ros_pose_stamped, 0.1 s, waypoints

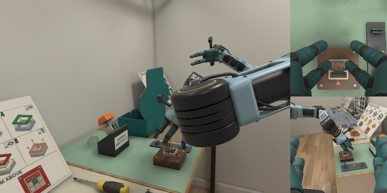R 479 -161 351, -13 98 -13, 99 12 -8, 112, tips 19 -66 131, 19 66 131, -19 66 131, -19 -66 131. L 486 203 93, 52 12 -84, 22 -98 0, 33, tips 19 25 131, 19 -24 131, -19 -19 131, -19 18 132. Base. Camera 112 744 378, 63 -75 -21, -77 -63 -5
right_pose: {position: {x: 0.4786, y: -0.1609, z: 0.3510}, orientation: {x: -0.516, y: -0.544, z: -0.416, w: 0.514}}
right_gripper: {position: 0.1117}
right_thumb: {thumb_x: 0.0186, thumb_y: -0.0659, thumb_z: 0.1311}
right_index: {index_x: 0.0186, index_y: 0.0657, index_z: 0.1312}
right_middle: {middle_x: -0.0186, middle_y: 0.0657, middle_z: 0.1312}
right_ring: {ring_x: -0.0186, ring_y: -0.0657, ring_z: 0.1312}
left_pose: {position: {x: 0.4856, y: 0.2034, z: 0.0930}, orientation: {x: -0.955, y: -0.107, z: -0.277, w: 0.031}}
left_gripper: {position: 0.0326}
left_thumb: {thumb_x: 0.0186, thumb_y: 0.0245, thumb_z: 0.1314}
left_index: {index_x: 0.0186, index_y: -0.0242, index_z: 0.1308}
left_middle: {middle_x: -0.0186, middle_y: -0.0189, middle_z: 0.1314}
left_ring: {ring_x: -0.0186, ring_y: 0.0181, ring_z: 0.1316}
base: {forward: 0.0000, left: 0.0000, turn_left: 0.000}

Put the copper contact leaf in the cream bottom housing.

right_pose: {position: {x: 0.4782, y: -0.1610, z: 0.3511}, orientation: {x: -0.516, y: -0.545, z: -0.416, w: 0.514}}
left_pose: {position: {x: 0.4856, y: 0.2034, z: 0.0750}, orientation: {x: -0.955, y: -0.113, z: -0.271, w: 0.030}}
left_index: {index_x: 0.0186, index_y: -0.0242, index_z: 0.1309}
left_middle: {middle_x: -0.0186, middle_y: -0.0152, middle_z: 0.1305}
left_ring: {ring_x: -0.0186, ring_y: 0.0138, ring_z: 0.1305}
base: {forward: 0.0006, left: 0.0000, turn_left: 0.000}
